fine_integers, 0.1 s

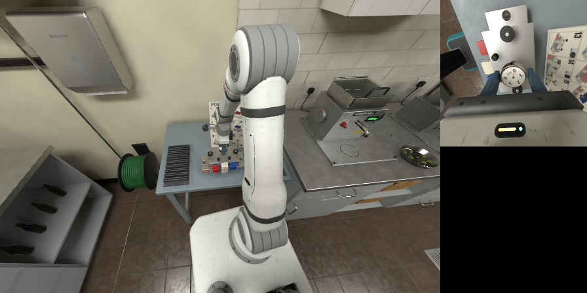R 480 -3 1004, 0 -1 -100, 98 -20 0, 56. Base. Camera -2 132 1620, 62 -15 -77, -23 -97 0
48019,-256,100410,24289,19884,-92,5555,0,0,0

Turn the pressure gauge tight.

48041,-250,100373,18271,25550,-104,5555,-16,0,0
